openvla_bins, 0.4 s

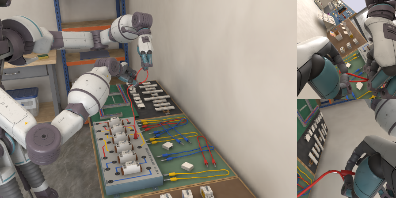R -55 -87 1593, 71 48 51, -15 -60 79, 0, tips 22 44 132, 28 70 135, 9 54 80. L -16 -142 1560, 4 94 35, -24 -33 91, 0, tips 24 -47 132, 28 -69 134, 9 -54 86. Base. Camera 843, -4 -92 -38

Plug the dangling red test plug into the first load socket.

98 135 139 129 132 124 1 128 128 128 128 128 128 128 128 128 117 123 134 128 128 128 21 128 129 128 128 126 128 128 130 131 128 128 128
